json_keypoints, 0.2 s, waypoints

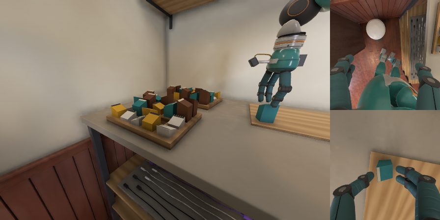R 351 -508 884, 0 0 -100, 69 -72 0, 46, tips 0 -32 146, 12 31 147, -12 31 146. L 299 165 1066, 1 0 -100, 32 -95 0, 126, tips 0 75 145, 12 -74 147, -12 -74 147. Base. Head -26 20. Camera 183 -41 976, 85 -41 -34, -44 -90 0
{"right": {"points": [350.5, -507.1, 1004.0, 327.7, -483.8, 883.8, 373.6, -531.4, 884.1], "thumb": [0.0, -32.2, 145.8], "index": [11.5, 30.9, 147.1], "middle": [-11.5, 31.2, 146.4]}, "left": {"points": [297.9, 164.5, 1186.1, 322.5, 95.6, 1066.1, 275.8, 234.0, 1066.0], "thumb": [0.0, 75.1, 145.4], "index": [11.5, -74.0, 146.6], "middle": [-11.5, -74.0, 146.6]}, "base": [0.0, 0.0, 0.000], "head": [-0.451, 0.348]}

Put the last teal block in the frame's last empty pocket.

{"right": {"points": [349.6, -506.9, 988.3, 326.5, -483.5, 868.1, 372.9, -531.2, 868.4], "thumb": [0.0, -32.7, 145.8], "index": [11.5, 31.9, 147.1], "middle": [-11.5, 31.1, 146.4]}, "left": {"points": [297.6, 164.3, 1185.9, 322.3, 95.4, 1066.0, 275.5, 233.8, 1065.9]}}
